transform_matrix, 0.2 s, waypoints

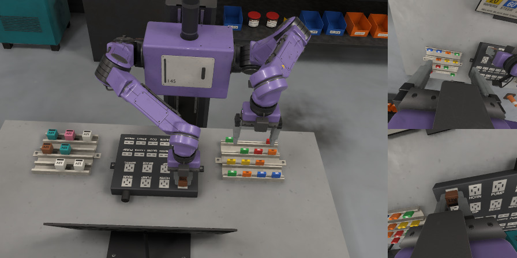R 570 8 70, 0 0 -100, 2 -100 0, 28. L 547 203 258, 0 0 -100, 0 -100 0, 94. Base. Camera 1230 15 1030, -68 2 -74, -3 100 5
right matrix: 1.000 0.020 -0.001 0.570 0.020 -1.000 -0.001 0.008 -0.001 0.001 -1.000 0.070; gripper: 0.028
left matrix: 1.000 0.000 0.001 0.547 0.000 -1.000 0.000 0.203 0.001 0.000 -1.000 0.258; gripper: 0.094
base: 0.000 0.000 0.000

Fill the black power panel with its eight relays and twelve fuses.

right matrix: 1.000 0.019 -0.001 0.570 0.019 -1.000 -0.001 0.008 -0.001 0.001 -1.000 0.056; gripper: 0.018
left matrix: 1.000 0.000 0.000 0.548 0.000 -1.000 0.000 0.203 0.000 0.000 -1.000 0.257
